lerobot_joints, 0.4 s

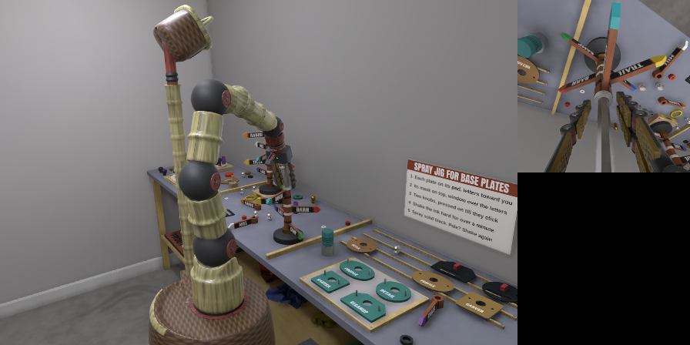R joints -47 -12 23 104 -2 40 4, 408 392 252, 29 28 -92, -69 72 0, 46. Torso joints 92. Base. Camera -120 -1066 761, 26 92 -28, 96 -28 -5
{"j1.pos": -46.5, "j2.pos": -11.6, "j3.pos": 23.3, "j4.pos": 104.3, "j5.pos": -1.6, "j6.pos": 40.3, "j7.pos": 3.8, "grip.pos": 35, "t1.pos": 92.3, "forward.pos": 0.0, "left.pos": 0.0, "turn_left.pos": 0.0}

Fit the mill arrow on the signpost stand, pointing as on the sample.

{"j1.pos": -46.7, "j2.pos": -13.1, "j3.pos": 22.9, "j4.pos": 105.3, "j5.pos": -1.6, "j6.pos": 41.3, "j7.pos": 4.0, "grip.pos": 35, "t1.pos": 92.3, "forward.pos": 0.0, "left.pos": 0.0, "turn_left.pos": 0.0}
